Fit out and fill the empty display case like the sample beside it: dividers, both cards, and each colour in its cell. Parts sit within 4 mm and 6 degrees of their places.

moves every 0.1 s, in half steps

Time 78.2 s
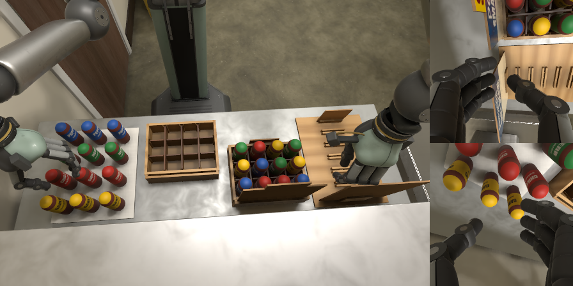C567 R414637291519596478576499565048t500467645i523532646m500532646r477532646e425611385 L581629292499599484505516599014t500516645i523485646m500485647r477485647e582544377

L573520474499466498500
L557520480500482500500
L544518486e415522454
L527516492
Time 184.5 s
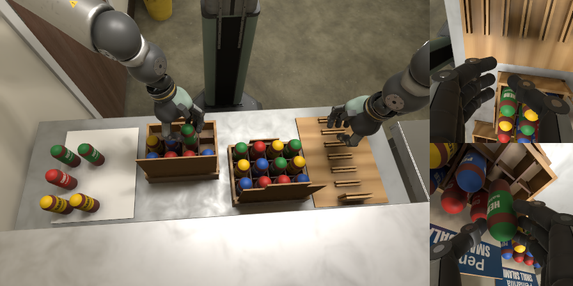C567 R486648325525596485566495575036t500474645i523523646m500527647r477521646e403558365 L590648326499599516506516401015t500517645i523485646m500485646r477485646e634540363

R499516498t500509498i500497499m500491498r500497499
R500528500
R500536500t500507498i500499500m500492498r500498500
R500538503t500505498r500500501
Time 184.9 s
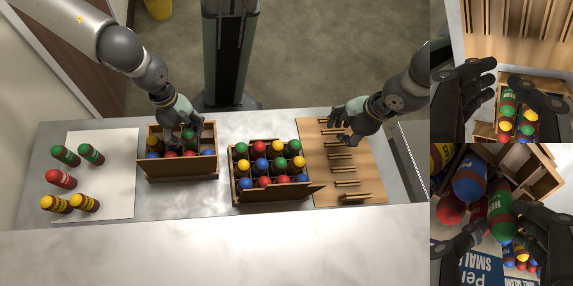C567 R486654325525596485566495575035t500475645i523520645m500528647r477518645e404561365 L590648326499599516506516401015t500517645i523485646m500485646r477485646e634541363

R500538503t500504499i500501501m500493499r500501501
R500532503t500503499i500502500r500502500
R500522503t500503500m500494499
R500512503t500502500r500502500
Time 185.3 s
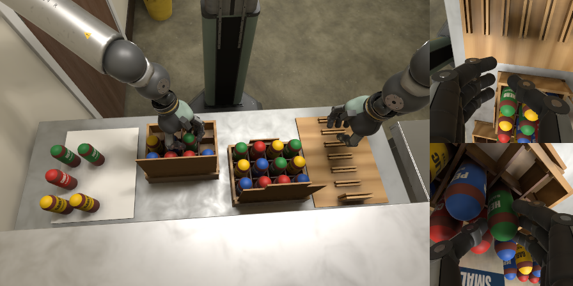C567 R486662325525596485566495575036t500474645i523522646m500528647r477520646e405564365 L590648326499599516506516401015t500517645i523485646m500485646r477485646e634540363

R500504503
Rt500504499m500493498
Rt500504499
hold
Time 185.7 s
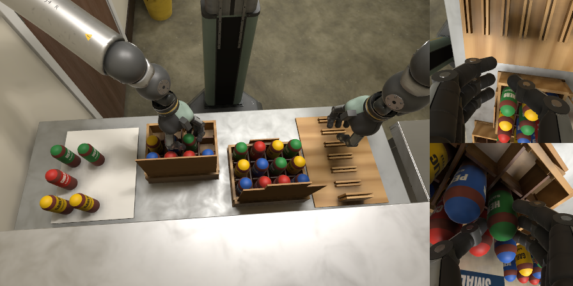C567 R486662325525596485566495575036t500474646i523522646m500527647r477521646e405565365 L590648326499599516506516401015t500517645i523485646m500485646r477485646e634540363

Rm500495499
R501498502t500503499m500496499
R501500502t500501500m500499500
Rt500499500m500501500
Ri500501500r500501500
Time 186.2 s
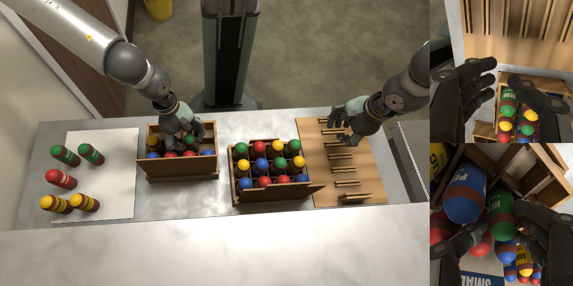C567 R486663325525596485566495575037t500474646i523522646m500528647r477521646e405565365 L590648326499599516506516401015t500517645i523485646m500485646r477485646e634540363

Rt500499500i500502500r500502500
Rt500498500i500502500m500501500r500502500
R500496503t500497500i500504500m500503500r500504500
R500482503t500493499i500507500m500506499r500508500
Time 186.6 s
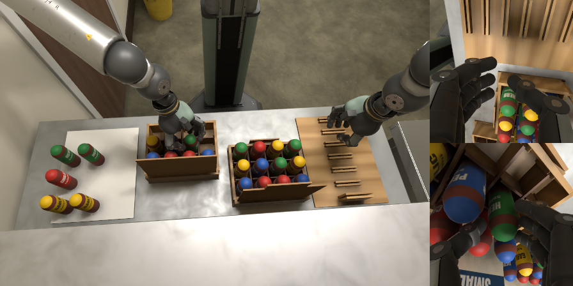C567 R486662325525596485566495575042t500471646i523525646m500531647r477524646e405565365 L590648326499599516506516401015t500517645i523485646m500485646r477485646e634541363

R498468501r500508500
R490462498i500505501m500503500e492474499
R482462494t500498500m500499500r500504501
R464460486
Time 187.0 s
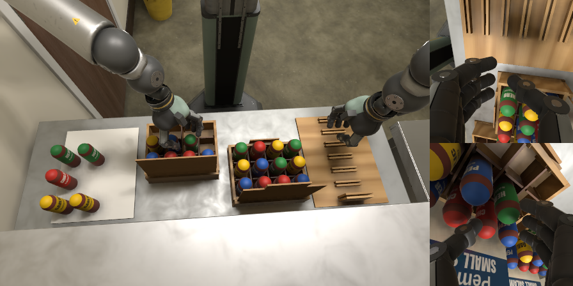C567 R483654323525596484566495575050t500466645i523531647m500534647r477531647e403560366 L590648326499599516506516401015t500517645i523485646m500485646r477485646e634541363

R448462479m500498500r500501500
R430466471
R416474467m500499500
R407490467
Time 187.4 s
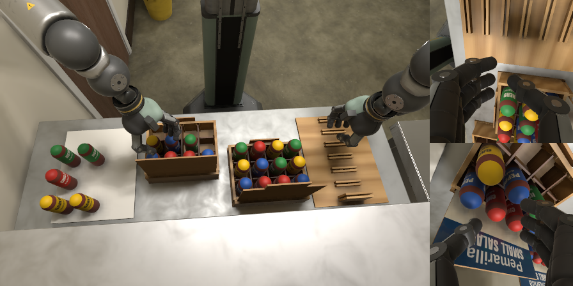C567 R467648316525595485566495575049t500466645i523532647m500533647r477532646e396555373 L590648326499599516506516401015t500517645i523485646m500485646r477485646e634541363

R406502465
R409510460
R414510453
R414508447e505492490
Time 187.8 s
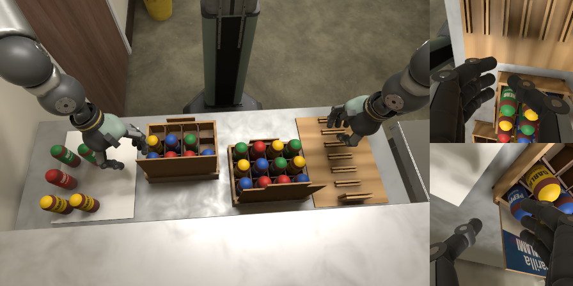C567 R447650306526595485566494575049t500466645i523532647m500533647r477532646e392554377 L590648326499599516506516401015t500517645i523485646m500485646r477485646e634541363

R416502443
R418498439
R421498439
R426496442
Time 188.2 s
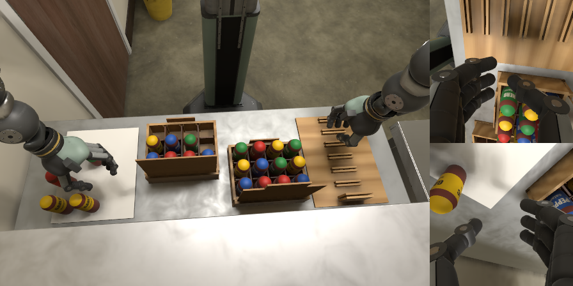C567 R429650293526595485566494575049t500466645i523532647m500532647r477532646e395553373 L590648326499599516506516401015t500517645i523485646m500485646r477485646e634541363

R431496446
R442496452
R454498463
R468500475
